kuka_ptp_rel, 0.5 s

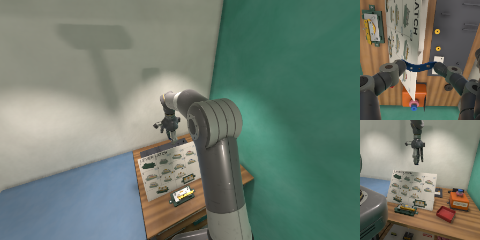R joints -11 23 1 89 -22 78 -28, 624 114 358, 3 1 -100, 96 29 4, 47, tips 0 -36 176, 30 98 176, 0 34 178, -30 102 174. Torso joints 817. Base. Camera 28 143 906, 82 -13 -56, -15 -99 0

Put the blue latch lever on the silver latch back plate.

PTP_REL {A1 4.98, A2 -14.18, A3 5.16, A4 26.25, A5 4.59, A6 -15.22, A7 -31.93}
GRIP(31.6)
